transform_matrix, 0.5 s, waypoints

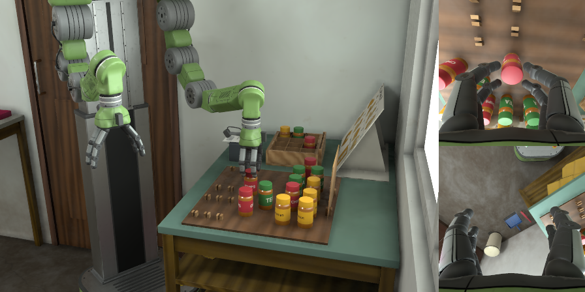R 462 -261 1021, 0 0 -100, 0 100 0, 126, tips 18 -74 147, 18 74 147, -18 74 147, -18 -74 147. L 551 166 895, -1 0 -100, -60 80 1, 37, tips 18 26 147, 18 -27 147, -18 -27 147, -18 27 146. Base. Camera 1670 -800 1502, -75 57 -33, 60 80 -2
right matrix: -1.000 0.000 -0.001 0.462 0.000 1.000 0.000 -0.261 0.001 0.000 -1.000 1.021; gripper: 0.126; thumb: 0.018 -0.074 0.147; index: 0.018 0.074 0.147; middle: -0.018 0.074 0.147; ring: -0.018 -0.074 0.147
left matrix: -0.799 -0.601 -0.008 0.551 -0.601 0.799 0.004 0.166 0.004 0.008 -1.000 0.895; gripper: 0.037; thumb: 0.018 0.026 0.147; index: 0.018 -0.027 0.147; middle: -0.018 -0.027 0.147; ring: -0.018 0.027 0.146
base: 0.000 0.000 0.000

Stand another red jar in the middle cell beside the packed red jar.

right matrix: -1.000 0.000 0.000 0.462 0.000 1.000 0.000 -0.261 0.000 0.000 -1.000 1.021
left matrix: -0.799 -0.601 -0.004 0.552 -0.601 0.799 0.002 0.166 0.002 0.004 -1.000 0.887; gripper: 0.007; thumb: 0.018 0.010 0.143; index: 0.018 -0.006 0.141; middle: -0.018 -0.008 0.142; ring: -0.018 0.008 0.142
